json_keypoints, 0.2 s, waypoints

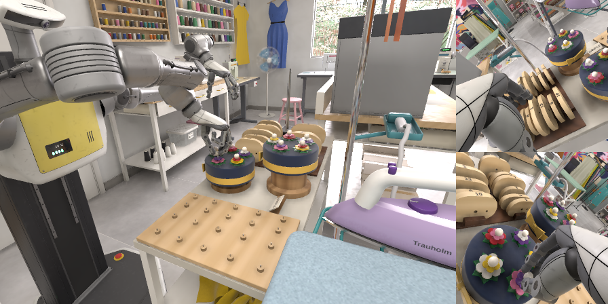R 504 214 145, 0 0 -100, 91 42 0, 7, tips 17 39 134, 26 61 136, 7 63 135, -11 47 60. L 402 502 270, 0 0 -100, -100 0 0, 104, tips 9 10 133, 25 -112 135, 6 -113 135, -11 -113 131. Base. Camera 831 -468 452, -36 85 -38, 93 37 -5
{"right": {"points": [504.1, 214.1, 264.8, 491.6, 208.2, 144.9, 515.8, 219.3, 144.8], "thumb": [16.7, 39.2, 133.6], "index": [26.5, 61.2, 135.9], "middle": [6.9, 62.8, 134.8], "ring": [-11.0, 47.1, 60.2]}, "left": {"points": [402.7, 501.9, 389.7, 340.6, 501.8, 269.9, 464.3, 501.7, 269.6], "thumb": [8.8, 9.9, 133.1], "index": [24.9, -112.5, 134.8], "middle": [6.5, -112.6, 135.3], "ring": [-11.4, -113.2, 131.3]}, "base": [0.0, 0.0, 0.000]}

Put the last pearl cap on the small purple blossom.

{"right": {"points": [504.3, 214.5, 260.8, 494.8, 210.0, 140.9, 513.0, 218.4, 140.8], "thumb": [17.7, 50.4, 130.0], "index": [24.1, 54.4, 133.4], "middle": [6.6, 58.0, 132.8], "ring": [-11.0, 47.2, 60.2]}, "left": {"points": [402.5, 501.9, 389.7, 340.5, 501.8, 269.8, 464.2, 501.8, 269.7]}, "base": [-0.1, 0.0, 0.000]}
